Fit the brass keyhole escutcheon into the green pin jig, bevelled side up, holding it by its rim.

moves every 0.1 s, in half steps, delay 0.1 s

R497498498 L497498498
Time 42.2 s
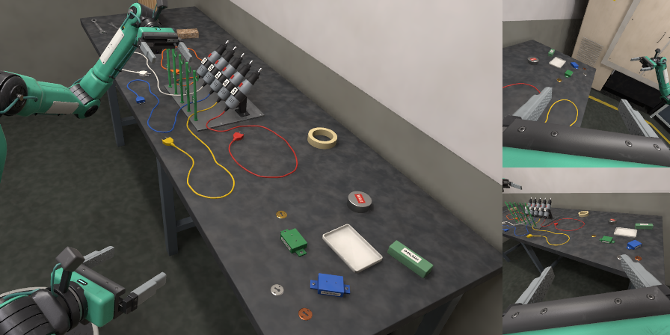C538 R457650367549534580586494450110e362689295 L448630539554527420422480441110e360687571

hold
L500500496
L507502492498502499500
L513504489496504500500
L521508485495504501500e517504494
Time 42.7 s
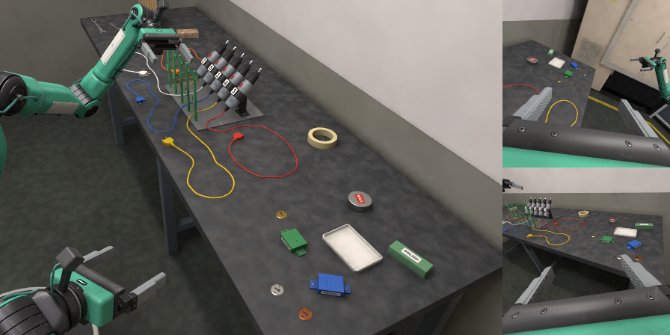C538 R457650366549534580586494450110e362689295 L450631538553526419421480442110e361687571

L528512480495506501500e524504491
L533514476495506501500e525504489
L539518470493506500500e528504489
L545522464492508502500e530506488
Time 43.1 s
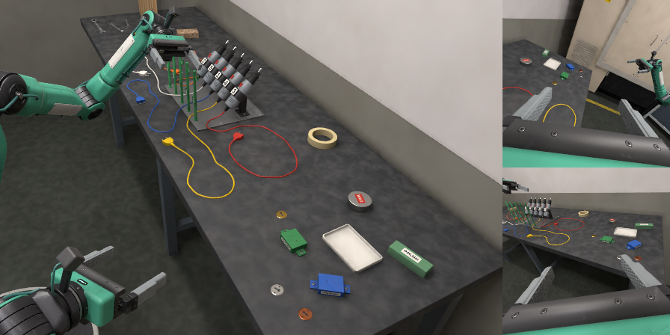C538 R457650367549534580586494450110e362689295 L458635533549522416419476447110e366688568

L551524458492508502500e534504486
L554526453492508502500e538504483
L556530445491510504500
L560534438491510504500
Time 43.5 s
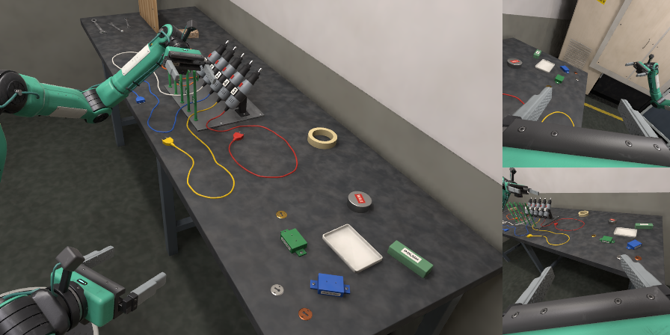C538 R457650367549534580586494450110e362689295 L468640525543518412416472453110e372688566

L562536432493510503500
L561540425493508503500e548498478
L562542420495508504500e548494478
L562544416498508503500e552490475
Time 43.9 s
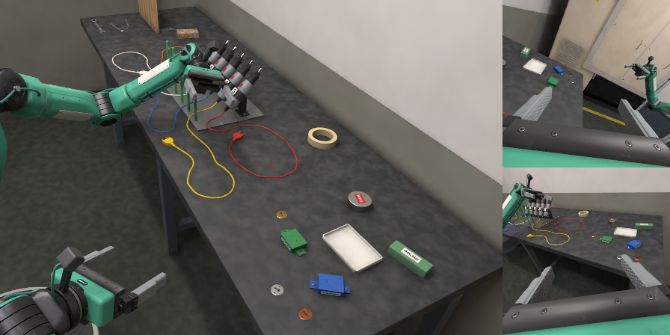C538 R457650367549534580586494450110e362689295 L482648511536515408414467461110e382688562

L559546412501508503500e555488474
L556550410502506504500e555484474
L554554409505506503500e555482474
L551556411508506502500e556478473
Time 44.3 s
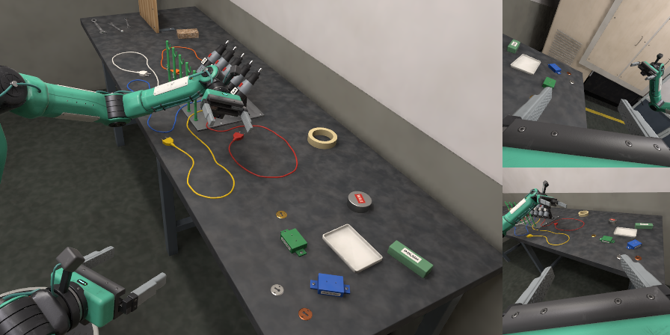C538 R457650366549534580586494450110e361689295 L496659492530516406413464466110e393686557

L547558417510504503500e553476473
L544558422511502502500e553470473
L541560427514502499500e549468473
L538560436517500499500e548466475
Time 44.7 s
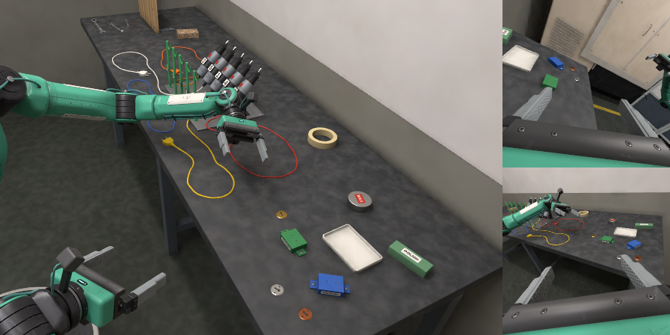C538 R457650366549534580586494450110e362689295 L507672475526523406412465467110e404681552

L537558445520500498500e545464476
L536558456521500496500e542464476
L534554467522500494500e539462477
L532552477522498494500e537462478
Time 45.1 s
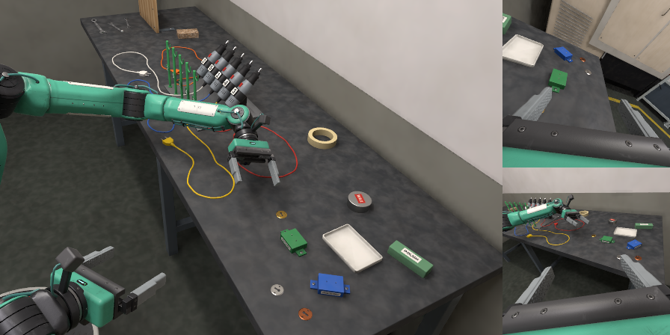C538 R457650366549534580586494450110e361689295 L515685464525536410411472464110e413673548

L530546488523496493500e533462480
L530542497521496492500e529464482
L528538503521498492500e527464481
L527534509520498493500e525466482
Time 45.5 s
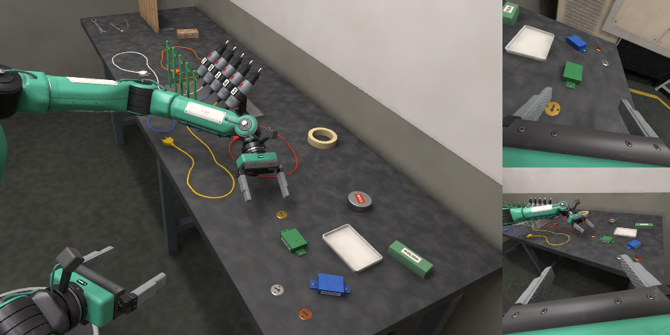C538 R457650366549534580586494450110e361689295 L522695462529548417411482458110e419666544

L527526514519496492500e521470485
L523520516519496492500e521474485
L520516517516498493500e515476486
L518512517513498494500e514478488
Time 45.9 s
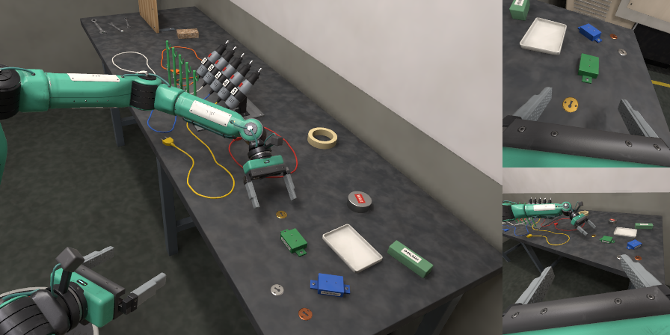C538 R457650366549534580586494450110e361689295 L528700465533558425411492455110e423659542

L515510518510498494500e511482490
L511504513509498496500
L508502510507498497500
L503500507504498498500
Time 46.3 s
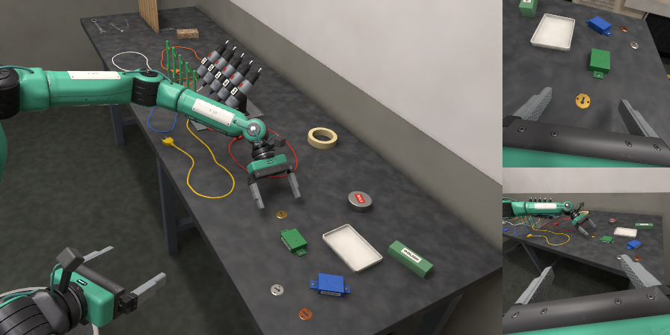C538 R457650366549534580586494450110e361689295 L531703468536562430411499454110e425655541

hold
hold
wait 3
L495496497
hold
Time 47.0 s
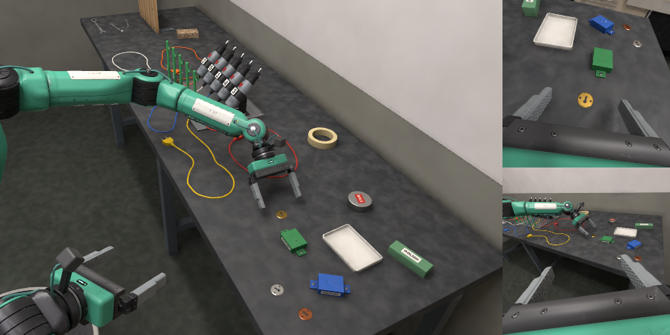C538 R457650366549534580586494450110e361689295 L532703469537562431412500453110e425654541

L496496500
L497496501
hold
L499500497500500500460
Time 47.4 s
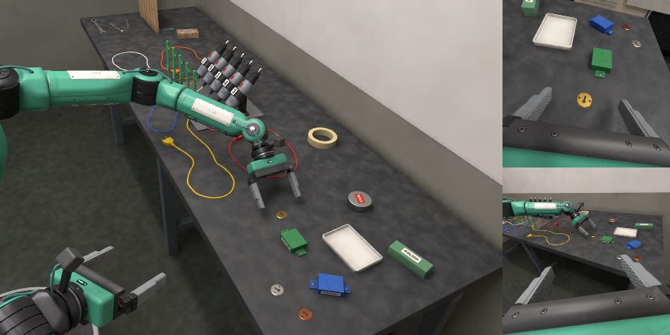C538 R457650366549534580586494450110e361689295 L531703469537562431412500453110e425654541

L504514486500502500460
L510526476503502499460
L509528477503500499460
L503522488500500500476
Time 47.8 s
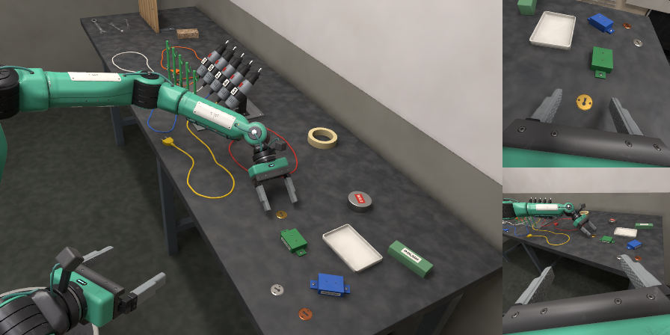C538 R457650366549534580586494450110e361689295 L533706466536563431411500454070e427656538

L499514497
L498510499
hold
hold
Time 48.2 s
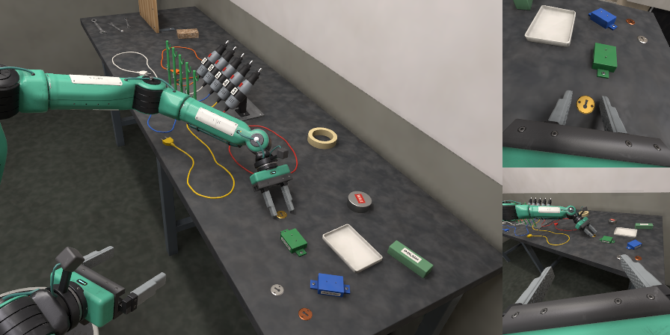C538 R457650366549534580586494450110e361689295 L534710465536562431411500454046e427658536

hold
hold
L497498501500500500480
hold
hold
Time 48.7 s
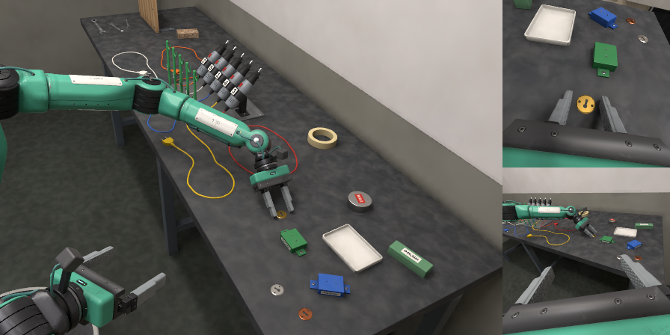C538 R457650366549534580586494450110e361689295 L534710465536562431411500454036e427658536

hold
hold
L498498499500500500493
L498498499500500500504
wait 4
L497488498500496500500
L498478496500490500500
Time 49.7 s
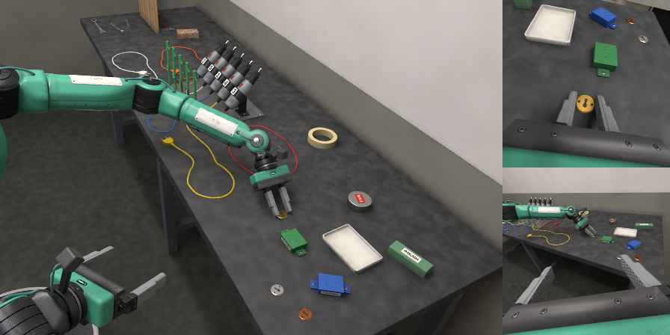C538 R457650366549534580586494450110e361689295 L534710465536562431411500454031e427658536

L500472493501478498500
L502472489501468498500
L503476488500462500500e502448513
L502478485500460500500e512436500
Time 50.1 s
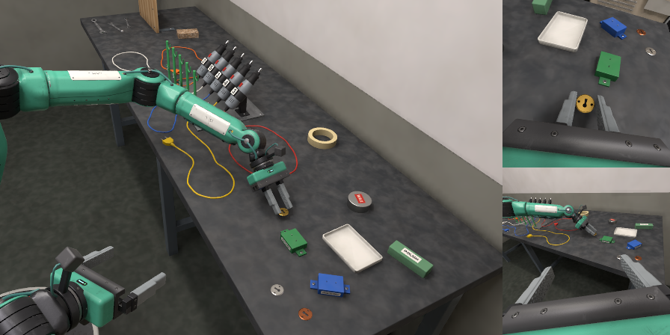C538 R457650366549534580586494450110e361689295 L534705463548563439421500438031e426653540

L502482485500462500500
L500484484500464500500e520442479
L501486482500464500500e516466477
L502486480500462500500e514494476
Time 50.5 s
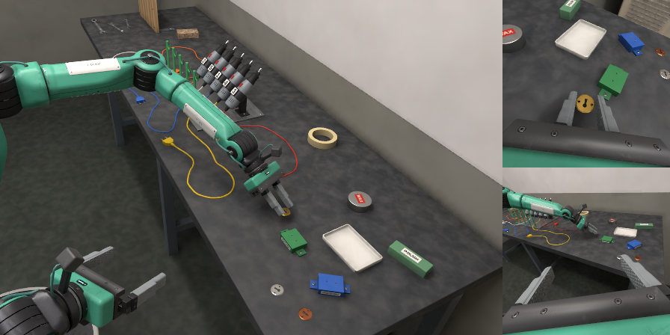C538 R457650366549534580586494450110e361689295 L535702460563562454440501420031e429640539

L503486479500460500500
L505488480500460500500
L506488478500460500500
L504492477501460498500e523508451
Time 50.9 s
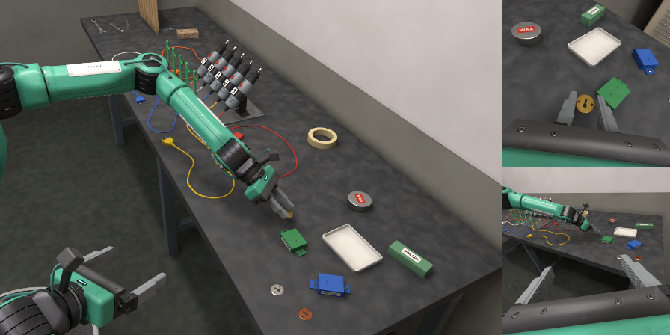C538 R457650366549534580586494450110e362689295 L537700456573563473465500406031e431640535

L504492477501458498500e525502443
L504492477501458498500e526506436
L504494477500460500500e523508434
L504494477500460500500e520508431
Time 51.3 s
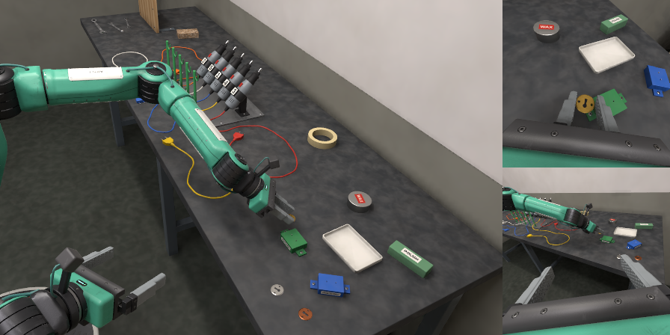C538 R457651366549534580586494450110e362689295 L538699451578562495494501400031e436641525

L503496479500460500500e519508425
L502502478501460498500e519512418
L503500476501460498500
L502502478500460500500
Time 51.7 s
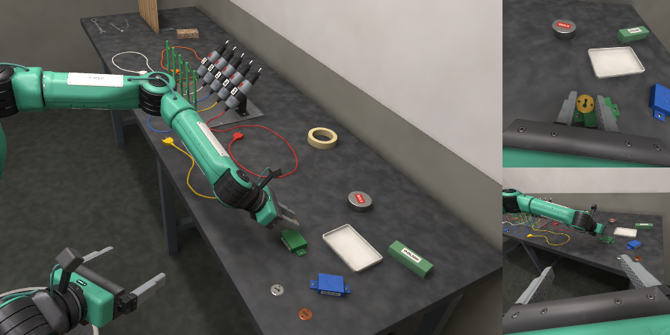C538 R457650366549534580586494450110e361688295 L539699446576562518523500403031e440643510

L502502478500460500500
L502504480501460498500
L501508482501468498500
L501510487500478500500
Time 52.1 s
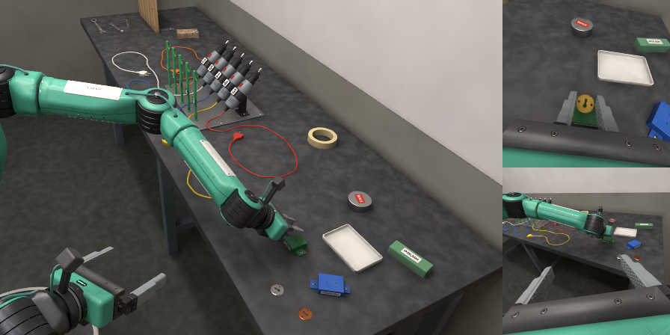C538 R457650366549534580586494450110e361688295 L540700441568562539549500413031e442645492

L499510495500488500500
L498506499500494500500
hold
hold
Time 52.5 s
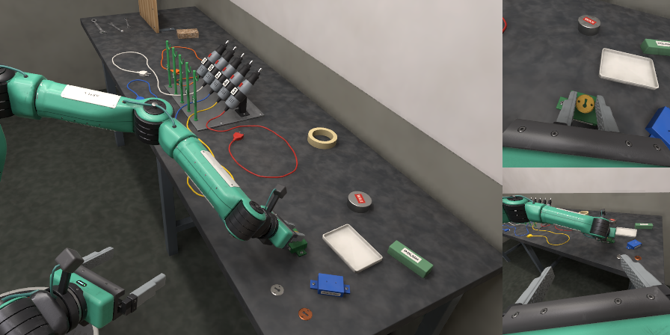C538 R457650366549534580586494450110e361688295 L541702440564562545557500418031e442648482

hold
hold
hold
L498498503
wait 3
L496500502
L493502503
L493502503
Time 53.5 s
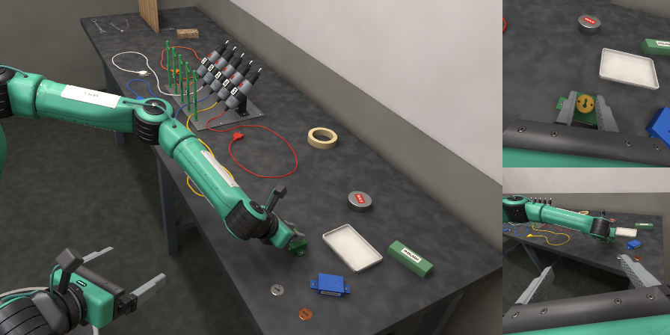C538 R457650366549534580586494450110e361688295 L540702440564562544556500417031e442648482

L495502501
L497504501
L497506501
L499504502
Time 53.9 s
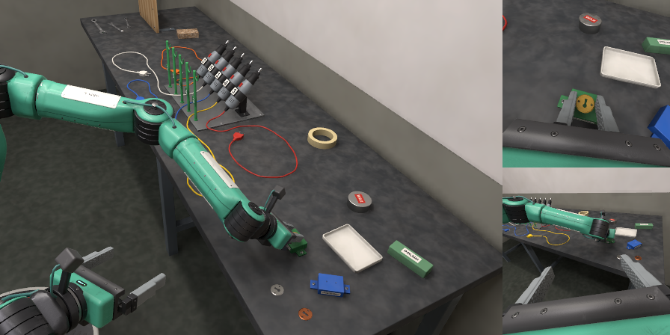C538 R457650366549534580586494450110e361688295 L540704440564562544556500417031e442649483

L498504503
L496502502
hold
hold
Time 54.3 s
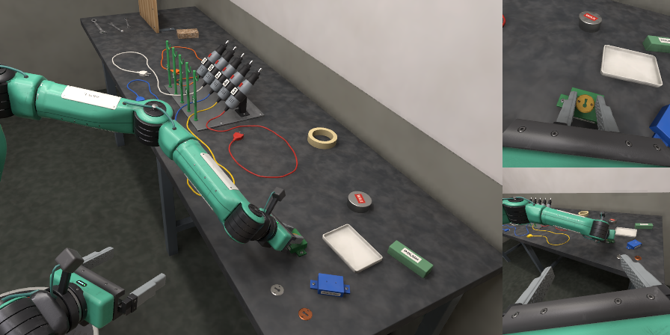C538 R457650366549534580586494450110e361688295 L540705440565562544556500417031e442649483

hold
L499498502500500500523
hold
hold
hold
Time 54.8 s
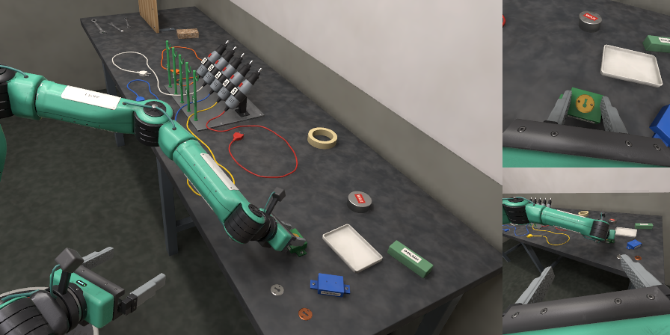C538 R457650366549534580586494450110e361688295 L540705440565562544556500417054e442649482

L496490502
L495476501
L487454495
L474432485
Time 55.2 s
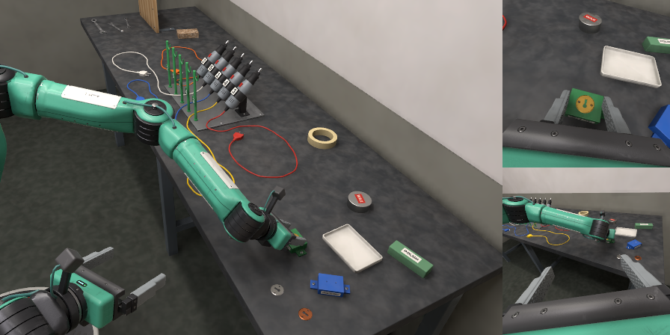C538 R457650366549534580586494450110e361688295 L540703440565562544556500417054e442648483

L459420475
L446422470
L447434468
L454448472
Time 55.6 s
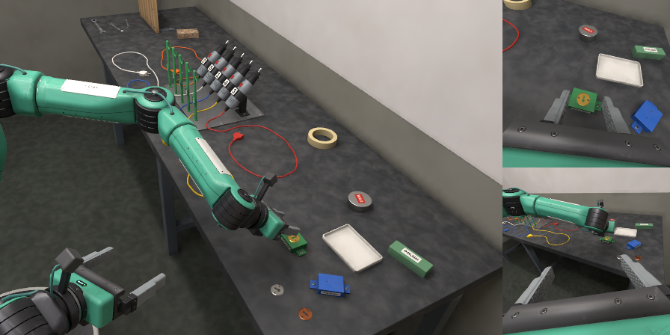C538 R457650366549534580586494450110e361688295 L532688435565562544556500417054e443640487

L466470482500500500500
L484486492
L495496501
hold
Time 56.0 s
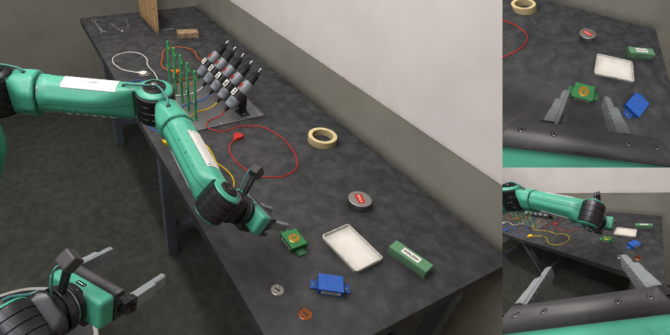C538 R457650366549534580586494450110e361688295 L525681430565562544556500417054e443637487

hold
hold
hold
hold
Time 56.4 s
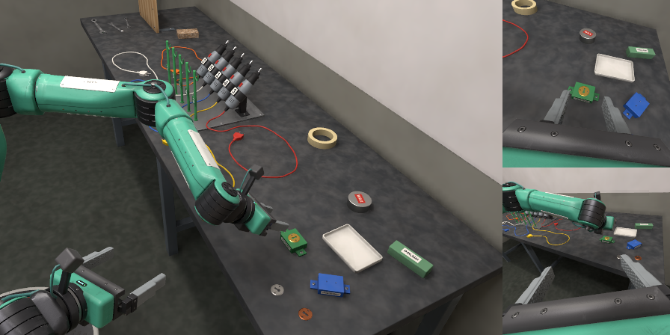C538 R457650366549534580586494450110e361688295 L525681430565562544556500417054e443637487

hold
hold
hold
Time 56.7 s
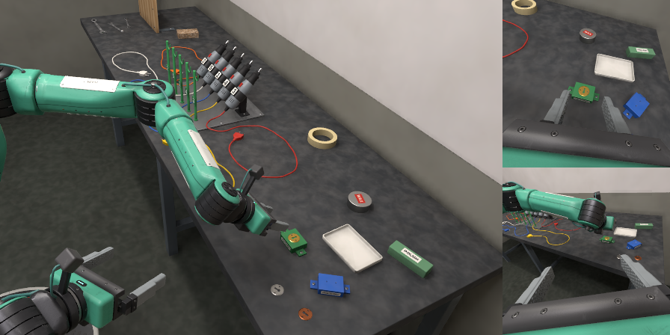C538 R457650366549534580586494450110e361688295 L525681430565562544556500417054e443637487

hold
hold
hold
hold
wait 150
done
